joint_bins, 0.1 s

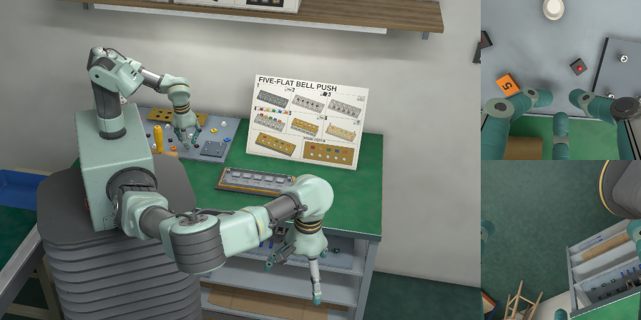R joints -17 118 19 109 -94 98 86, 383 -437 277, 0 0 -100, 0 100 0, 142, tips 0 -82 147, 71 41 147, -71 41 147. L joints 76 94 -96 124 -128 81 19, 308 474 51, 10 1 -99, 98 17 10, 21, tips 0 19 147, 16 -9 147, -16 -9 147. Torso joints 354. Base. Camera -16 -1226 1254, 24 76 -60, 96 -30 0

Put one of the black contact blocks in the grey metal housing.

128 128 128 128 128 128 128 255 128 128 128 128 128 128 128 128 128 128 123 130 118 130 128 126 38 128 128 128 128 128 128 128 128 128 128 128 128 128
